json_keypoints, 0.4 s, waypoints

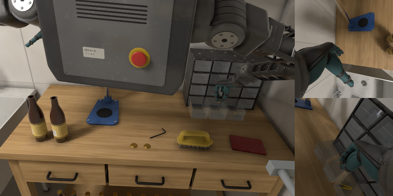R 489 -394 1022, 0 1 -100, 76 65 1, 9, tips 15 33 124, 24 55 125, 6 60 125, -10 43 56. L 379 494 1227, -31 49 -82, -63 54 56, 96, tips 15 12 123, 21 -106 124, 4 -106 125, -13 -107 122. Base. Camera -546 -141 1620, 84 10 -53, 16 -99 6
{"right": {"points": [488.9, -394.5, 1141.9, 477.9, -403.0, 1021.8, 500.1, -384.3, 1022.0], "thumb": [15.4, 33.3, 124.1], "index": [24.0, 55.2, 125.2], "middle": [5.9, 59.6, 125.3], "ring": [-10.2, 43.0, 56.0]}, "left": {"points": [416.4, 435.2, 1324.8, 342.7, 525.0, 1259.4, 415.9, 462.7, 1194.4], "thumb": [15.0, 12.0, 123.1], "index": [21.1, -105.7, 124.2], "middle": [4.0, -106.2, 125.3], "ring": [-12.6, -106.9, 121.5]}, "base": [0.0, 0.0, 0.000]}

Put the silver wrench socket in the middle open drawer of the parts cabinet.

{"right": {"points": [503.8, -396.9, 1134.6, 496.4, -403.1, 1014.5, 511.7, -390.2, 1014.6], "thumb": [14.8, 45.5, 120.1], "index": [22.8, 50.8, 123.6], "middle": [5.6, 51.9, 122.4]}, "left": {"points": [416.3, 435.2, 1324.4, 342.5, 524.8, 1259.0, 415.7, 462.5, 1194.0]}, "base": [0.1, 0.0, 0.000]}
